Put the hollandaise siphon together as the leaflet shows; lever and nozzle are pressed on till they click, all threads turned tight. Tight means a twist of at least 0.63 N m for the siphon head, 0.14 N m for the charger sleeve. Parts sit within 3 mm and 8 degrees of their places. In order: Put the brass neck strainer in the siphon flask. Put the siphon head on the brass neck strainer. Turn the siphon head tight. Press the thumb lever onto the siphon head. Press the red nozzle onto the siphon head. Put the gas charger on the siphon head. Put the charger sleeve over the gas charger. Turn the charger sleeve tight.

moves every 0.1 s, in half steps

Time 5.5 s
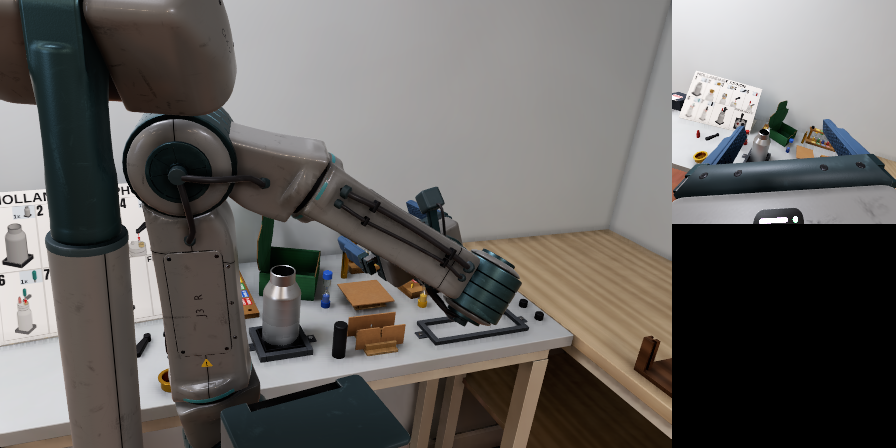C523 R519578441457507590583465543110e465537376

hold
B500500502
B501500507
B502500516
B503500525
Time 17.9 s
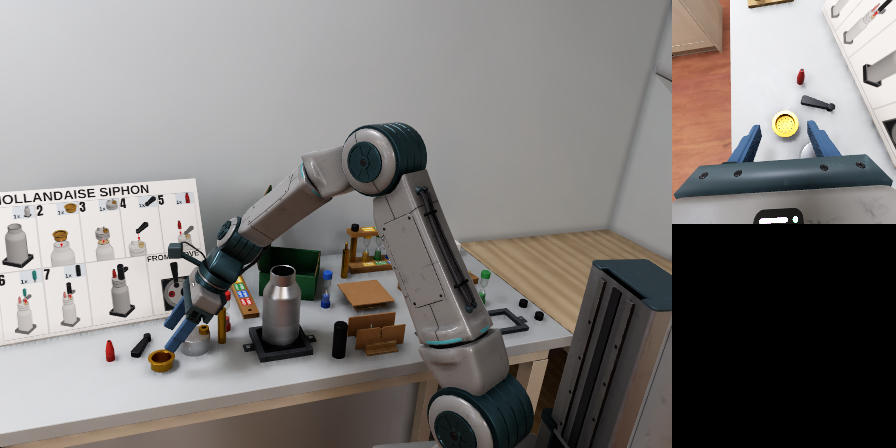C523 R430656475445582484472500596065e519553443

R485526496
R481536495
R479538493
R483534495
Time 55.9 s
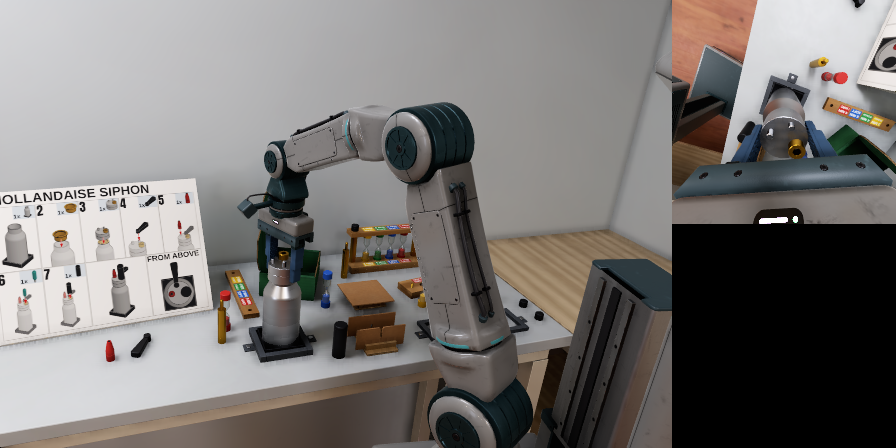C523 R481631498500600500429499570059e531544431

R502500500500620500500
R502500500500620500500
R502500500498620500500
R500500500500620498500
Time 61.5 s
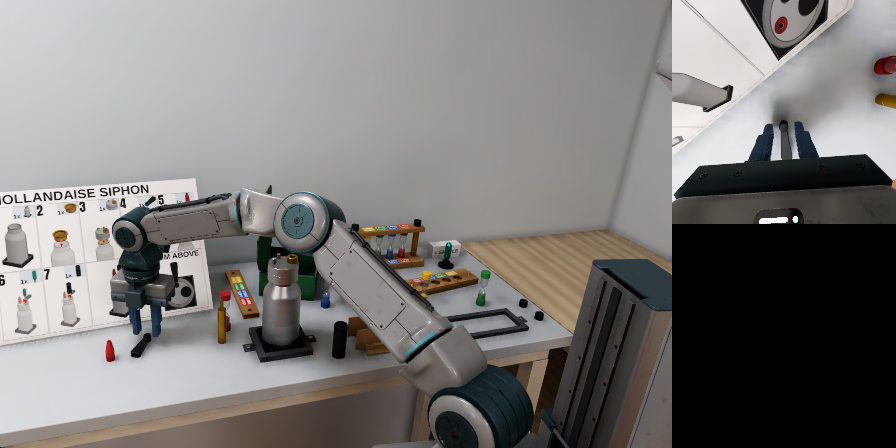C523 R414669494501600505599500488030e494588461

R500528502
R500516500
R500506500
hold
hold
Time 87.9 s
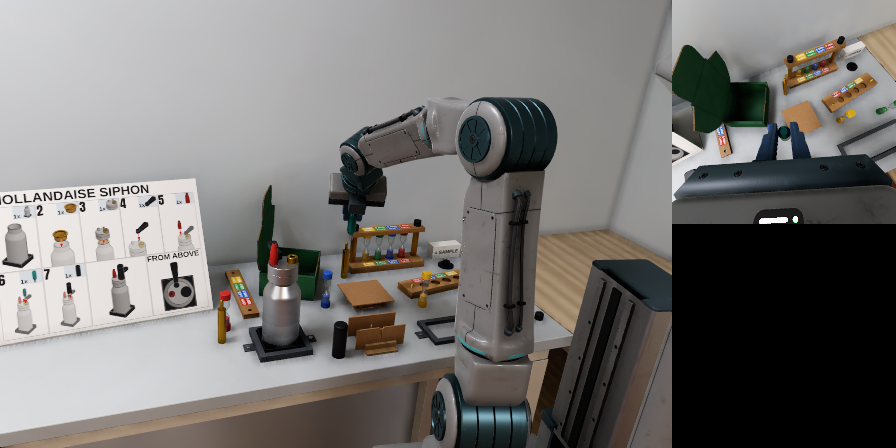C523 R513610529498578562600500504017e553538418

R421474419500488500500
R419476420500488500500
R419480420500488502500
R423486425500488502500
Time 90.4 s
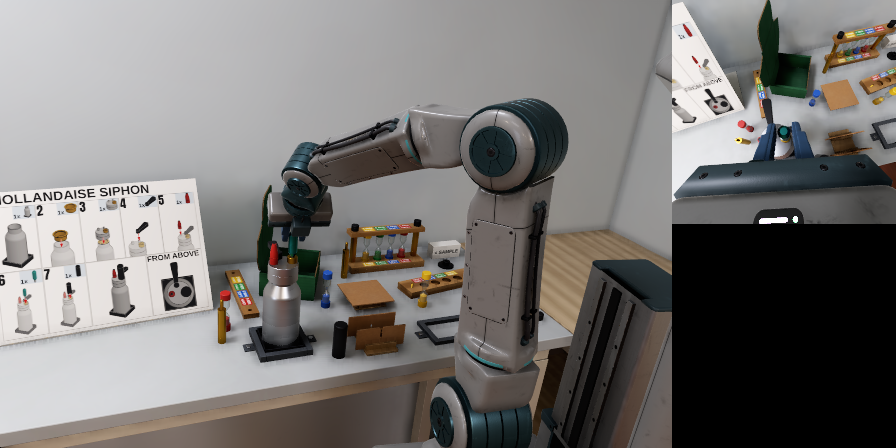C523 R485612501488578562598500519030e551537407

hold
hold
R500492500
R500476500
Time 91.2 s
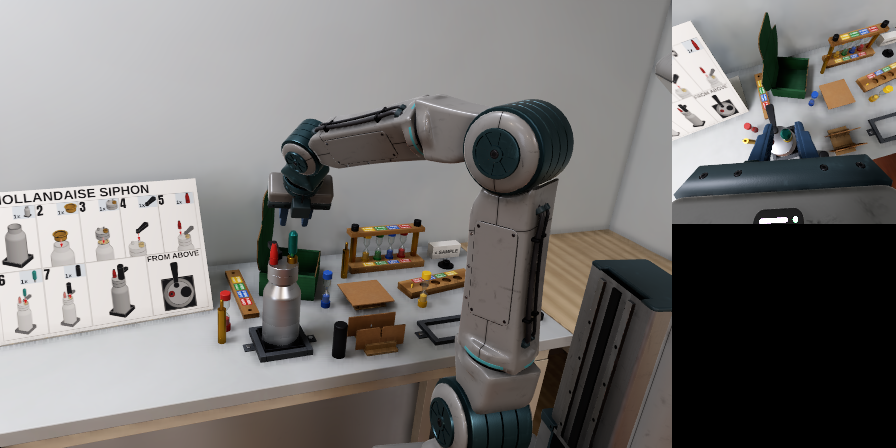C523 R485604501488579560599503515030e552537405

R550498486476532516500
R572522479471542521500
R583546473467550521500
R583570473463556522500
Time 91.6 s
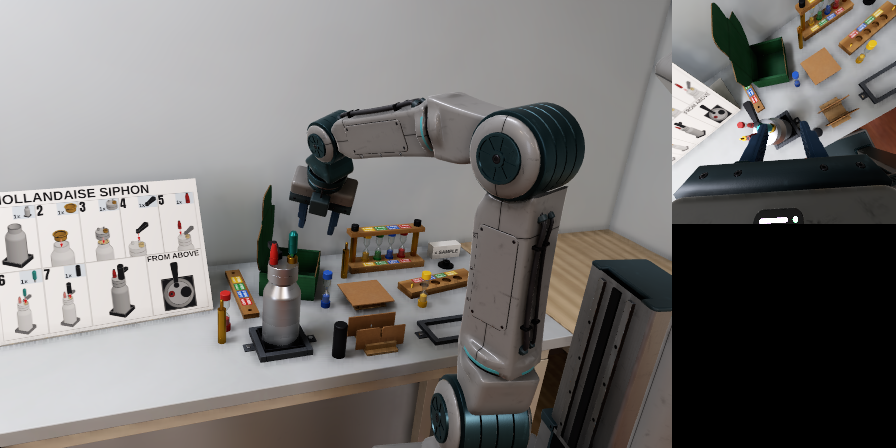C523 R496605498491587548598516489045e553537400

R569590477460562518500
R552606482460564516500
R534614485461564510500
R522616486463564508500
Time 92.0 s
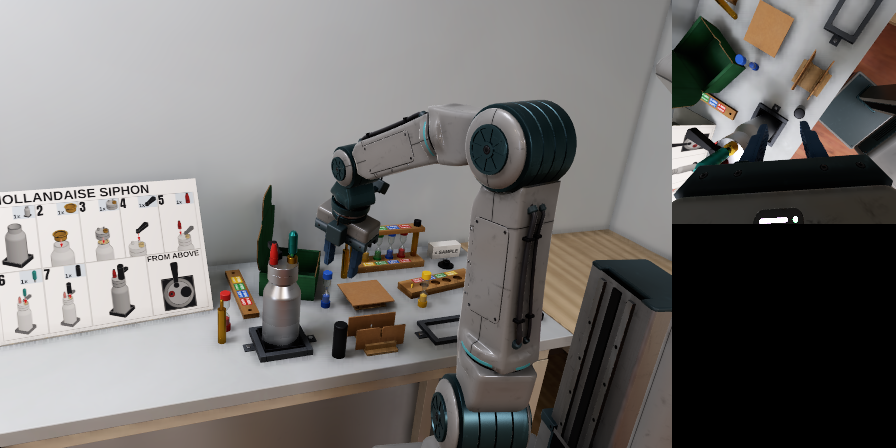C523 R509623493495597526581519445045e553537408

R515608490468558503500
R509596491474550500500
R503574493480538499500
R501550496486526498500
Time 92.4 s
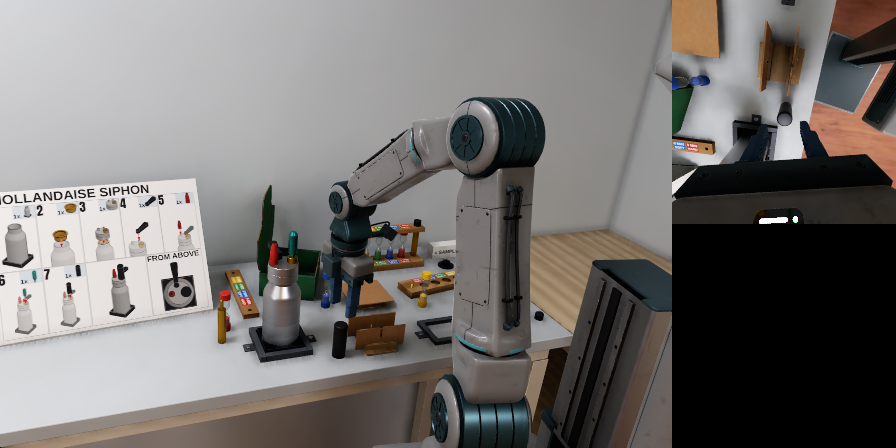C523 R511646491499600504551503414045e551539426

R502528498492516499500e501508534
R500512498
hold
hold
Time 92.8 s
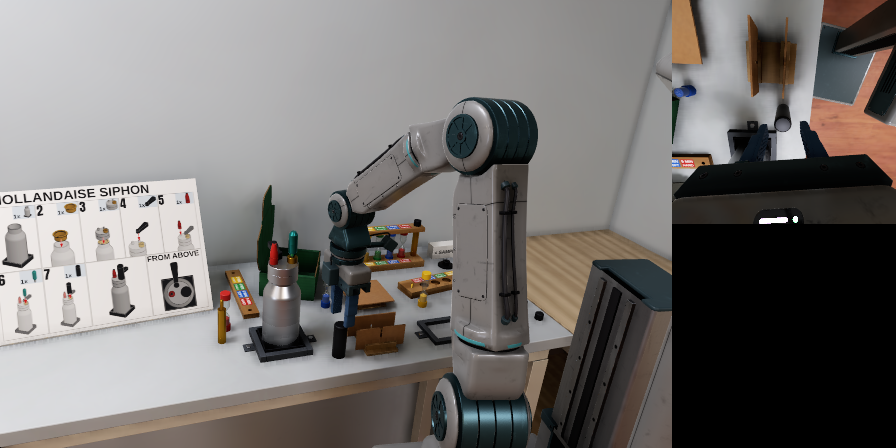C523 R512650491500600500545500411045e551540430

hold
hold
R500512502
R498526502
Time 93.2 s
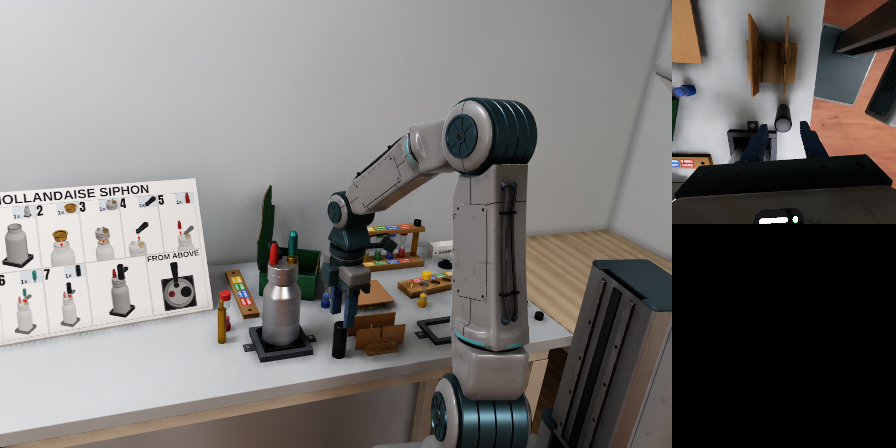C523 R511650491500600500545500411045e551540431

R498538502
R498540502
R500534500
R502526500
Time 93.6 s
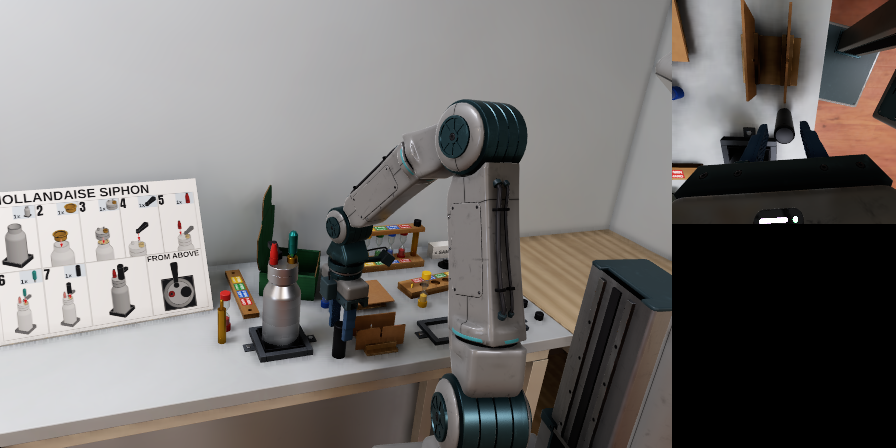C523 R511659491500600500545500411045e550542436

R500514500
hold
hold
hold
R500500500500500500476
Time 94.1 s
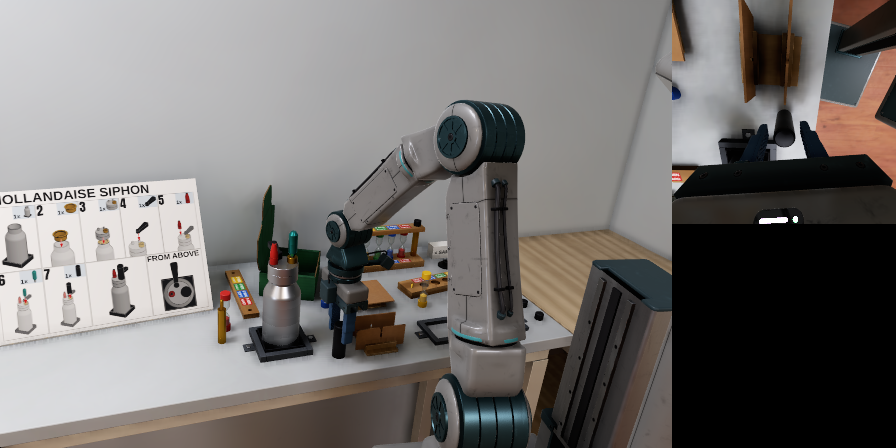C523 R511660491500600500545500411045e549543437

hold
hold
hold
R500492500500500500493
R500476500
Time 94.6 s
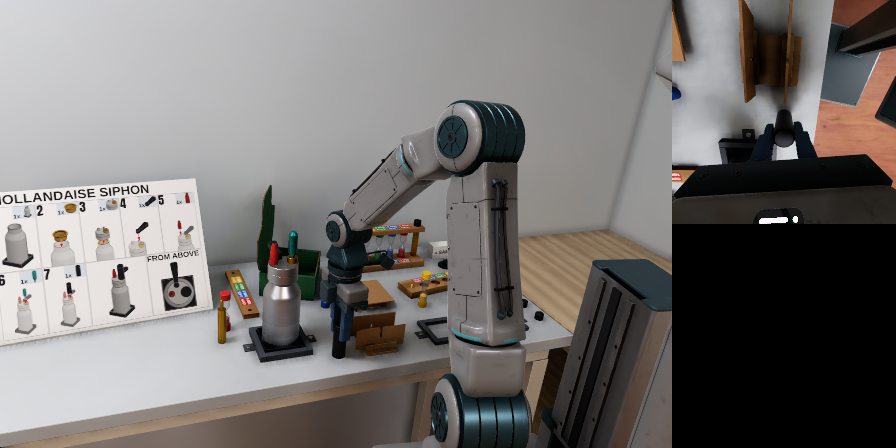C523 R511659491500600500545500411027e550543437

R500452500500512500500
R500428498500528500500
R500408498500544500500
R500392500500554500500
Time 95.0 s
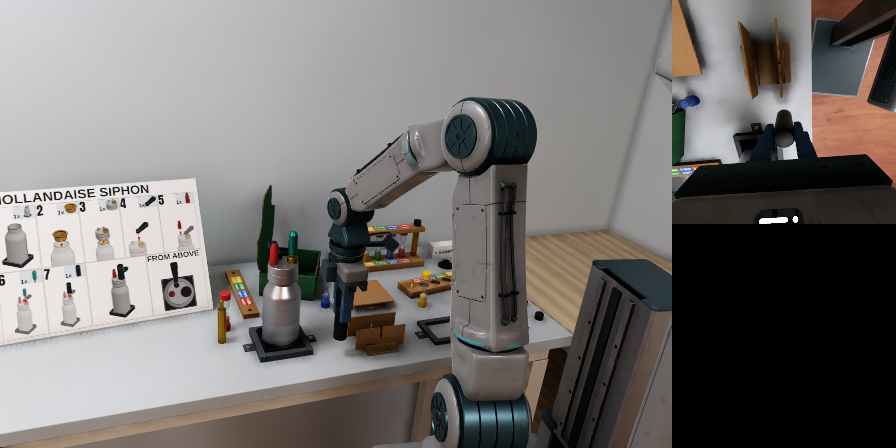C523 R511646491500600500530500404027e551540428

R500384500500560500500
R498382500500562500500
R488384504500562500500
R473388508498562500500
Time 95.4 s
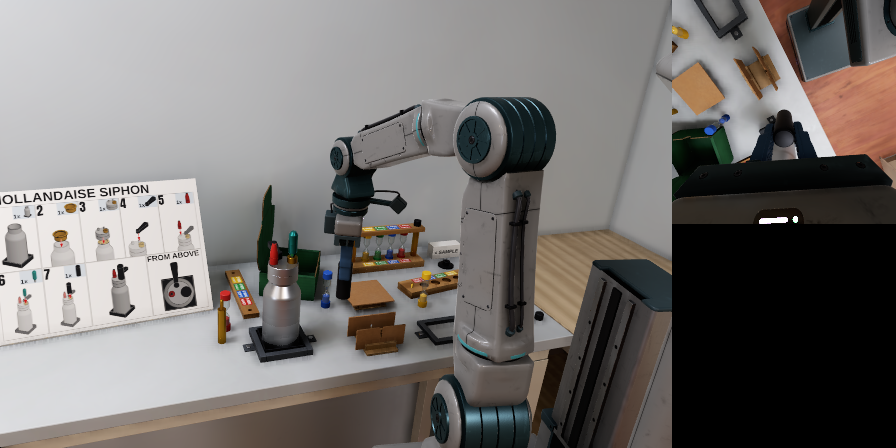C523 R511622491500600501487501401027e552538417

R456396515498562500500
R439404522500562500500
R427412526500562500500
R421418526500560500500
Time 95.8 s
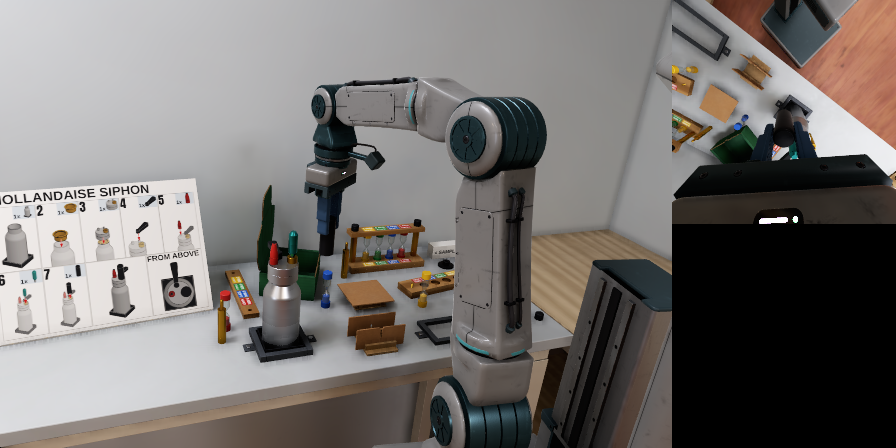C523 R500602495500600500447500415027e549538422

R425432526500560500500e473518563
R435452522500558500500
R452480518500552500500
R471508511500538500500
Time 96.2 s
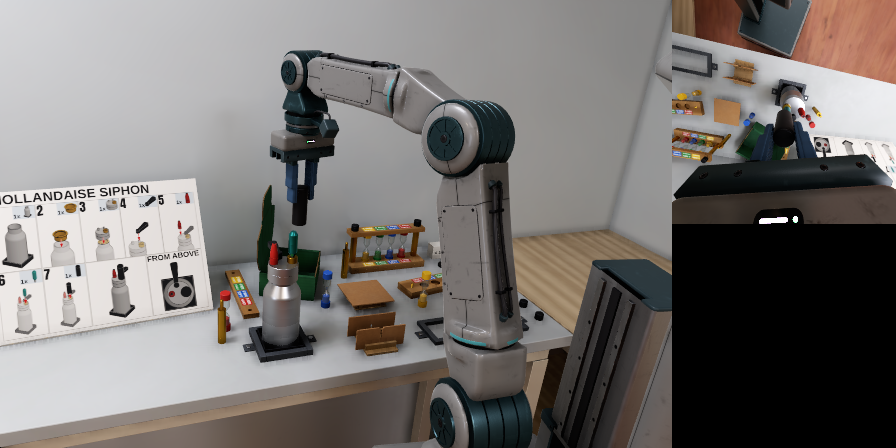C523 R487592499500600500418500443027e544542433

R488518504500522500500
R498512500
hold
hold
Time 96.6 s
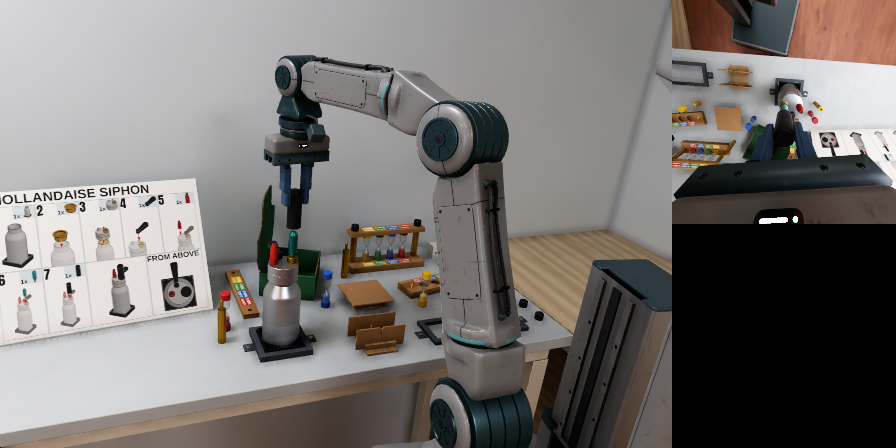C523 R485594500500600500413500451027e543542433

hold
R500508500500494500500
R500518500500484500500
R500522500500460500500
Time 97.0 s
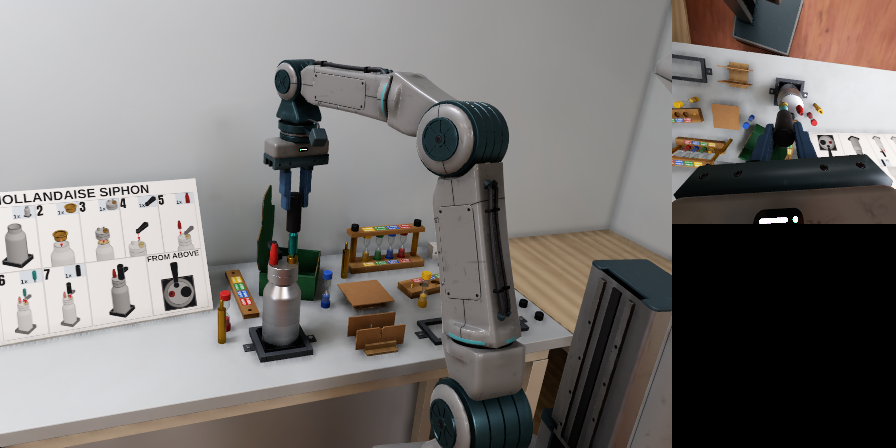C523 R485596500500600500415500447027e543542433

R502520500500436500500
R500520500500412500500
R500522500500398500500
R500524500500390500500
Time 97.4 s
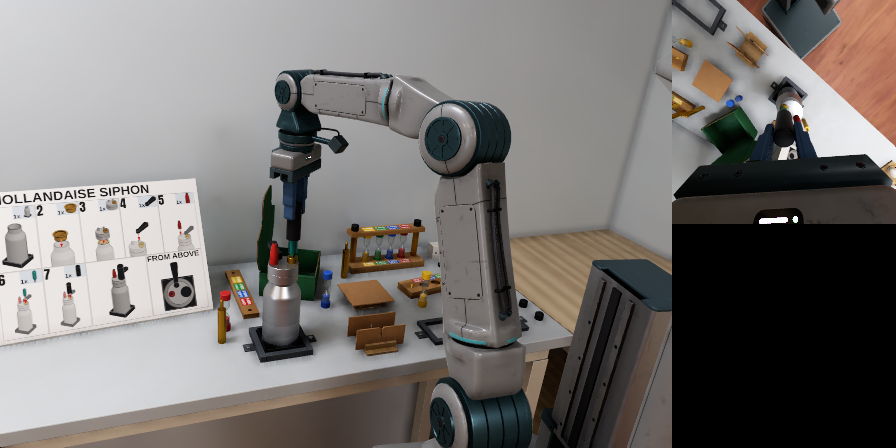C523 R485601500500600500465500406027e544542434

R500524500500388500500e512502510
R500524500500388500500
R500524500500390500500
R500522498498400500500
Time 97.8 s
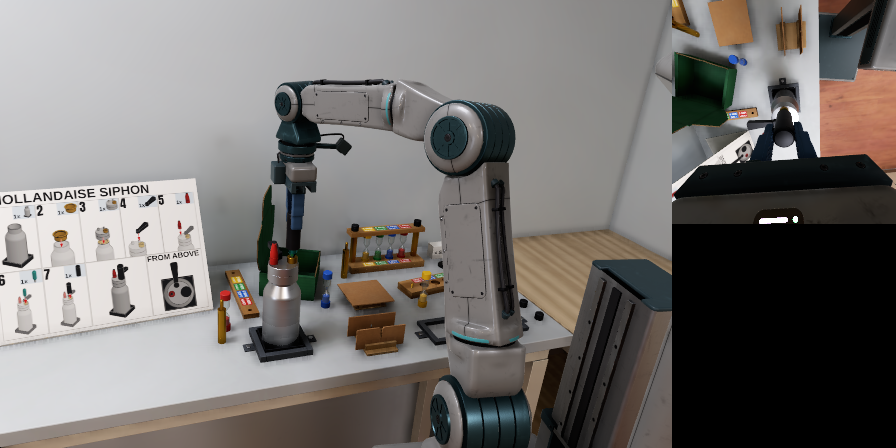C523 R485605500500600500531500405027e546543436

R500520498500416500500
R500514500500438500500
R502508500500460500500
R500502500500480500500
